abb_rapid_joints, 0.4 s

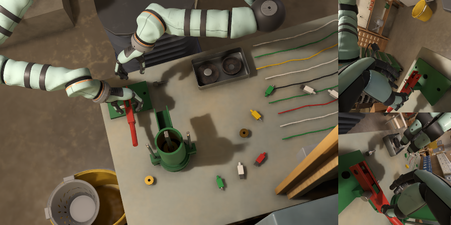R joints 53 69 -62 125 81 -47 -17, 416 -140 97, 34 0 -94, 0 100 0, 35, tips 13 16 104, 20 63 105, 5 63 105. L joints 83 30 -77 125 67 -71 40, 335 -94 162, 34 -1 -94, 4 100 1, 35, tips 13 -15 105, 20 -63 105, 5 -63 105. Torso joints 246. Base. Camera 879 -22 1303, -33 0 -94, 26 96 -9
T_ROB_R: MoveAbsJ [52.8,69.0,-62.3,124.8,81.3,-46.8,-16.9], vmax, fine, tool0;
T_ROB_R: g_MoveTo 34.8;
T_ROB_R: Set_thumb [12.9,15.8,104.1];
T_ROB_R: Set_index [19.9,63.1,105.5];
T_ROB_R: Set_middle [5.3,63.2,105.3];
T_ROB_L: MoveAbsJ [83.4,30.2,-77.3,124.7,67.2,-71.5,39.9], vmax, fine, tool0;
T_ROB_L: g_MoveTo 34.9;
T_ROB_L: Set_thumb [12.6,-15.3,104.6];
T_ROB_L: Set_index [20.4,-62.7,105.5];
T_ROB_L: Set_middle [5.1,-63.1,105.0];
Set_torso [245.5];
Set_base [0.0,0.0,0.0];

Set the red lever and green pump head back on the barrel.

T_ROB_R: MoveAbsJ [52.8,68.9,-62.3,124.8,81.3,-46.8,-16.8], vmax, fine, tool0;
T_ROB_R: g_MoveTo 34.9;
T_ROB_R: Set_thumb [13.1,15.6,104.1];
T_ROB_R: Set_index [19.9,62.9,105.4];
T_ROB_R: Set_middle [5.3,63.4,105.3];
T_ROB_L: MoveAbsJ [77.7,20.0,-81.5,112.5,57.4,-67.4,36.8], vmax, fine, tool0;
T_ROB_L: g_MoveTo 34.7;
T_ROB_L: Set_thumb [12.7,-15.9,105.1];
T_ROB_L: Set_index [20.3,-62.7,105.5];
T_ROB_L: Set_middle [5.1,-62.8,105.7];
Set_base [0.1,-0.2,0.0];
